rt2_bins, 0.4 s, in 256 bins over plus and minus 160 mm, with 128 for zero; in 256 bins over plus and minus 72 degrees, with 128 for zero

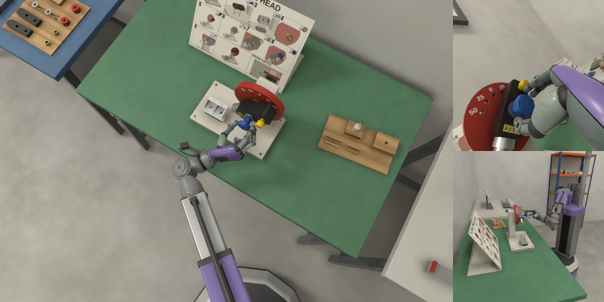R 747 127 216, 91 -42 -1, -38 -83 41, 49, tips 15 16 122, 24 80 123, 6 79 123, -8 31 78, -18 32 70. Base. Camera 391 129 1201, 27 4 -96, 11 -99 -1

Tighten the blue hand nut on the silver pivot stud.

0 128 129 128 53 159 116 121 128 128 128 128 128 128 128 128 128 128 128 128 128 128 128 128 128 128
